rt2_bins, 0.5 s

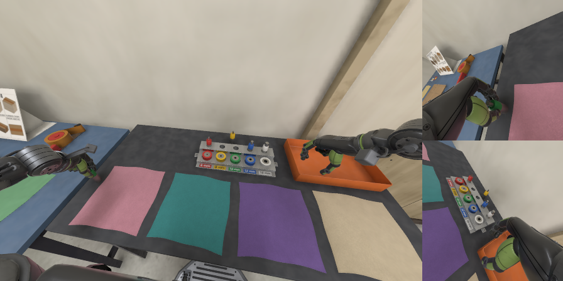R 440 -285 1019, 1 -1 -100, 84 55 0, 52, tips 15 13 125, 24 80 126, 6 81 126, -10 40 66, -21 39 59. L 351 543 914, -1 1 -100, -77 -63 0, 17, tips 15 -29 125, 24 -60 126, 7 -63 125, -10 -40 60, -21 -40 54. Base. Head 9 43. Camera 102 13 1398, 72 11 -69, 15 -99 0

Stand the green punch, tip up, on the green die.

0 128 128 128 128 128 128 117 128 128 128 128 128 128 128 128 128 128 128 128 128 128 128 136 101 166 128 127 114 249 128 128 128 128 128 128 128 128 128 128 127 126 128 127 127 128 128 128 128 128
